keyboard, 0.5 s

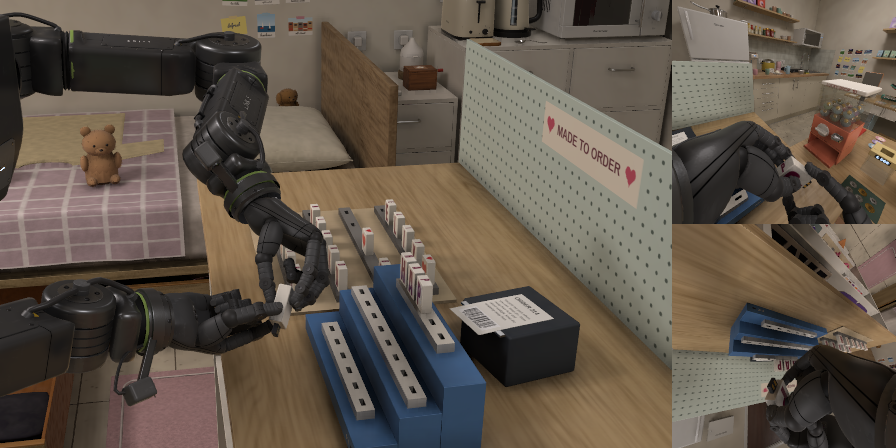R -60 433 796, 96 -25 13, 9 71 70, 16, tips 12 19 104, 12 57 105, 5 38 53, -9 36 47, -18 35 43. L -47 418 809, -8 70 -71, -99 1 12, 12, tips 13 -24 105, 20 -49 106, 5 -50 105, -8 -34 56, -18 -33 50. Base. Camera 627, 0 38 92, 100 -1 0

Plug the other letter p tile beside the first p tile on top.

R> z2 thumb -1 -10 2 index -1 11 2 L> x12 thumb 1 -9 -3 index -1 4 -2 middle 0 4 -2 ring 0 0 -3 little 1 0 -3
